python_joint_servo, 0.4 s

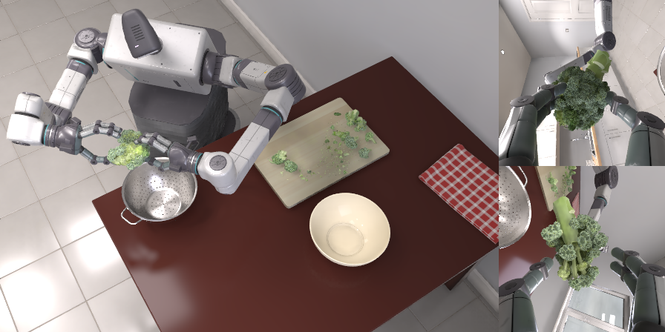R joints 110 2 -19 74 100 -89 -42, 707 80 396, -17 96 -23, -29 17 94, 86, tips 0 -52 146, 12 51 147, -12 51 147. L joints -11 135 36 83 28 79 78, 678 153 371, -15 -98 -14, 12 12 -99, 57, tips 0 43 145, 12 -28 146, -12 -36 146. Torso joints 27. Camera 1453 613 1587, -54 -11 -83, -23 97 2
right.servo_j([1.923, 0.027, -0.324, 1.299, 1.748, -1.554, -0.725])
right.gripper.move(0.086)
right.move_thumb(0.000, -0.052, 0.146)
right.move_index(0.012, 0.051, 0.147)
right.move_middle(-0.012, 0.051, 0.147)
left.servo_j([-0.188, 2.349, 0.625, 1.450, 0.487, 1.380, 1.368])
left.gripper.move(0.057)
left.move_thumb(0.000, 0.043, 0.145)
left.move_index(0.012, -0.028, 0.146)
left.move_middle(-0.012, -0.036, 0.146)
torso.move(0.027)

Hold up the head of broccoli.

right.servo_j([1.922, -0.005, -0.351, 1.304, 1.720, -1.529, -0.721])
right.move_index(0.012, 0.052, 0.147)
right.move_middle(-0.012, 0.052, 0.147)
left.servo_j([-0.187, 2.349, 0.625, 1.451, 0.488, 1.379, 1.367])
left.gripper.move(0.042)
left.move_thumb(0.000, 0.007, 0.136)
left.move_index(0.012, -0.004, 0.138)
left.move_middle(-0.012, -0.010, 0.140)
